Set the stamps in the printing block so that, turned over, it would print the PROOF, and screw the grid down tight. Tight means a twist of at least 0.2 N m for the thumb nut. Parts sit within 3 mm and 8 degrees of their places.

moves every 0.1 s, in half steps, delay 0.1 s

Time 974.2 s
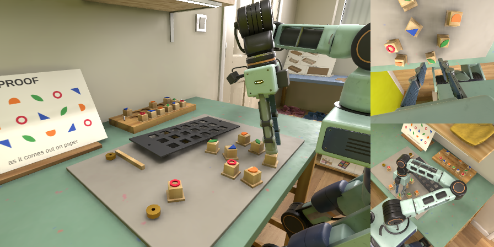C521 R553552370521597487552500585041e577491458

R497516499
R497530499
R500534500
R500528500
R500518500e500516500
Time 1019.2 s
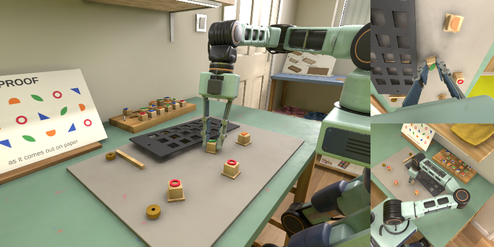C521 R519559387490598482590501456025e588493462

hold
R501490502
R501470502
R496454508500502500500
R485446520500506500500e504478499
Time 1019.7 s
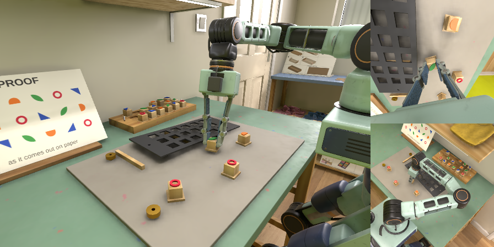C521 R519555388490598482590501456024e589489462

R469456540499518498500e508484502
R454474565499536498500e514486503
R443490580500550500500e514490503
R440498586501556502500e507492500
R438500587501558502500e502490499
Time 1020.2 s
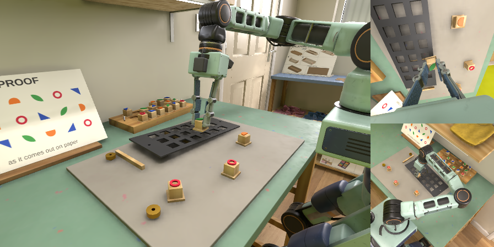C521 R508547403486598484573499431024e591486462

R437500589501558502500e495484496
R437500586501558502500e487488495
R437500586503558501500e481490493
R437500589503558501500e474490491
R436500587503556501500e471488488
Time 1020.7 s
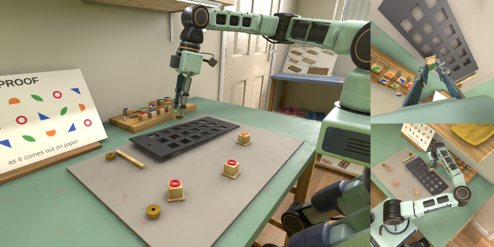C521 R491547427480598494526499403024e587483461

R436498587502558503500e462494487
R437500586502558503500e458496485
R437502586501558502500e449494479
R436500587503558501500e441498473
R434500585503556501500e434504467
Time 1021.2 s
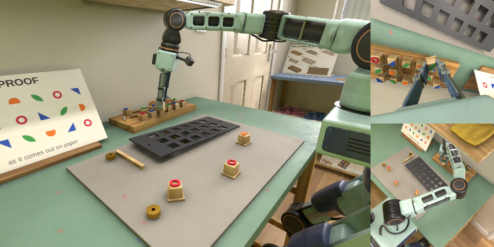C521 R474547451480598504472498404024e573482455

R438500583504554502500e431502462
R442500578504546502500e430506458
R452500564504530502500e439514459
R466504542503514501500e455512465
R480506523
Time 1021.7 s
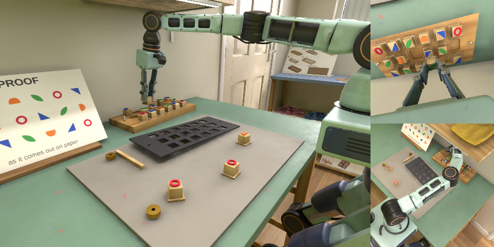C521 R459547471484598511437499422024e555485444

R490512509
R498520504501500502500
R500524500
R500520500
R499512498
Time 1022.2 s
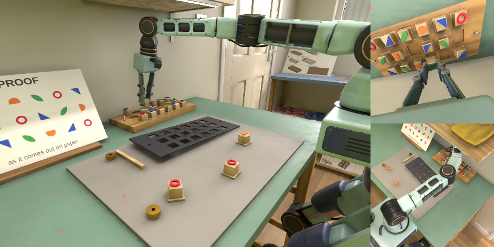C521 R457552473484598512436499423024e555487444

hold
hold
hold
R500506500
R499512498
R497516499
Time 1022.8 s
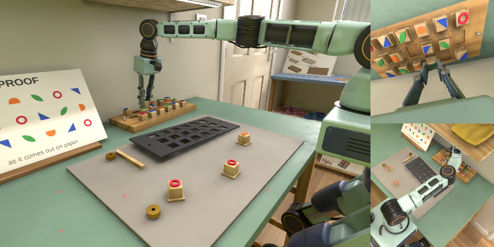C521 R457553473484598512436499423024e555488444

R500514500
R500514500
R500512500
hold
hold
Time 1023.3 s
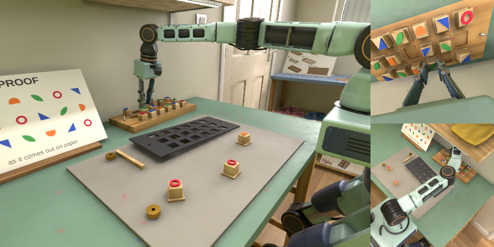C521 R457557473483598513436499423024e555489444

R500502500500500500510
R500502500500500500508
hold
hold
R500496500
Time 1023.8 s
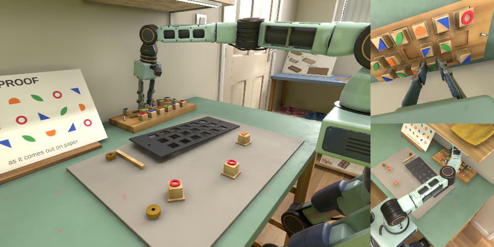C521 R457557473484598513436499423033e555489444

R500484500
R500470500
R500462500
R499462498
R502472489e506490501
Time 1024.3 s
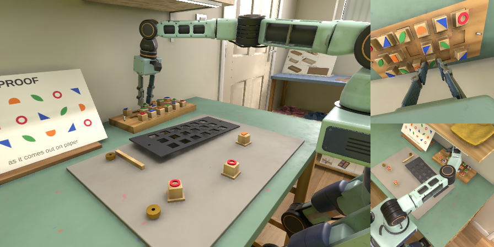C521 R457550473483598513436499423032e554485444

R508486476500498500508e515496512
R515496451500492500500e529490521
R521498423500486500500e537486526
R527500404500482500500e537490526
R530500398499480498500e532490519
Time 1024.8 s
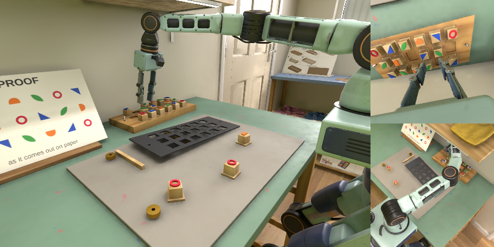C521 R461547460482598512442500419041e562482449

R531502395499480498500e523488513
R529500396497480499500e518488509
R528500394497480499500e511492505
R529500396499480498500e503496501
R529502396498478497500
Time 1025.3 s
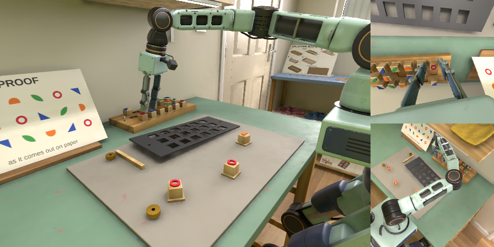C521 R469547432480597509458500409041e567479451

R529502393496478498500
R529500393497480499500e489492491
R527500397499480498500e486496490
R527500397499480498500e477496484
R529500396499480498500e476494482
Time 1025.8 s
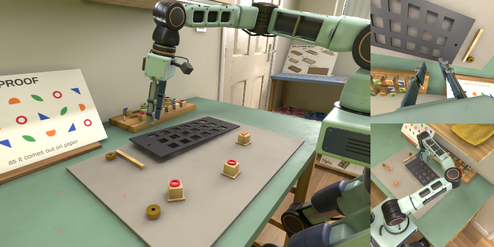C521 R477547403479598505477500403041e564477448

R531500395499480498500e471496479
R529500396499478498500e469494475
R529500396499478498500e467494472
R529500396497480499500e463496467
R529500396498480501500e460498462
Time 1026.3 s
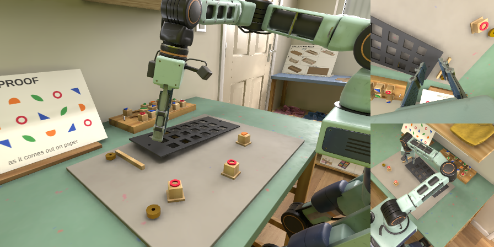C521 R485547374479598501496500400041e554475441

R527502397500480500500e457498457
R527504400499480498500e454502454
R528508402499482498500e456504453
R525512416497488499500e461506454
R517518436498492501500
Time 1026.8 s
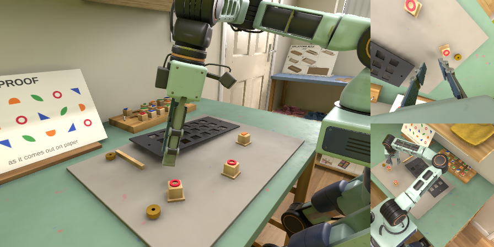C521 R492549347479598497514500401041e542475428

R510516462
R507512481
R503506493
hold
hold
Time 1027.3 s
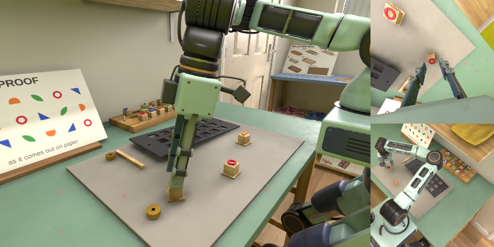C521 R494552339479598496516500401041e539476424

hold
R501514502
R501530502
R500534500e494520499
R500530500e494520499
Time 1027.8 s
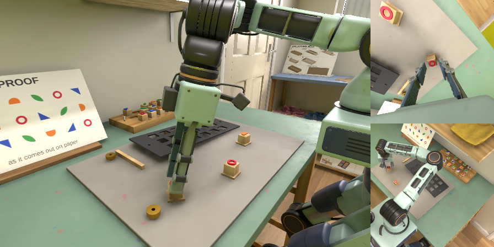C521 R494557339479598496516500401041e539478424

R500518500
R500506500
R500502500
R500502500500500500473
hold
